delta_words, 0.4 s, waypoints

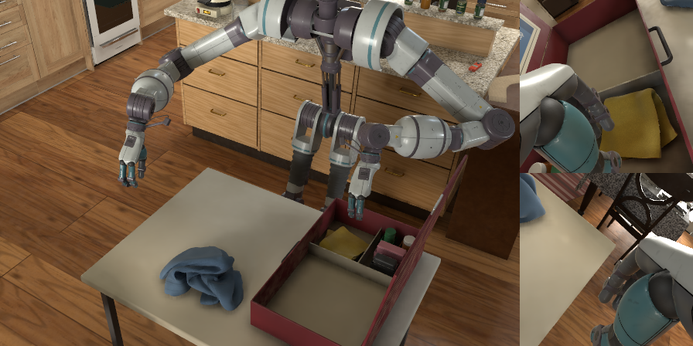R -414 1210 1564, 1 100 1, -36 1 -93, 32, tips 22 32 154, 30 84 154, 6 85 154. L 332 1222 1427, 4 100 8, 26 -9 96, 29, tips 21 -33 153, 30 -83 154, 6 -83 154. Base. Camera 1360, 1 60 80, 100 -1 0

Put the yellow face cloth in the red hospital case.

R right 0 open 1t500500500i500500500m500500499 L left 11 down 25 away 2 tipnear 5 ccw 27 open 1t500500500i500501500m500500500 B500500500
